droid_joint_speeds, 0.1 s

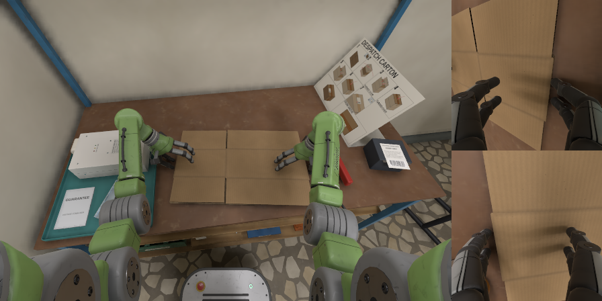R joints 15 2 49 49 53 -127 -56, 533 -280 26, 0 14 -99, 3 99 14, 125, tips 18 -67 149, 18 74 147, -18 74 147, -18 -74 147. L joints 13 14 32 53 80 -133 -49, 555 180 41, -3 -51 -86, 3 86 -51, 84, tips 19 47 147, 18 -53 146, -18 -53 147, -18 52 147. Torso joints 678. Base. Head 0 55. Camera 106 0 754, 57 0 -82, 0 -100 0

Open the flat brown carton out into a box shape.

[0.00, -0.02, 0.01, 0.02, 0.01, -0.01, 0.00, 0.00, 0.000, 0.000, 0.000, 0.000, 0.000, 0.000, 0.000, 0.000, 0.000, 0.000, 0.000, 0.000, 0.00, 0.02, 0.00, -0.02, -0.01, 0.01, -0.01, 0.29, 0.000, 0.000, 0.000, 0.000, 0.000, 0.000, 0.000, 0.000, 0.000, 0.000, 0.000, 0.000, 0.000, 0.000, 0.000, 0.00, 0.00, 0.00]
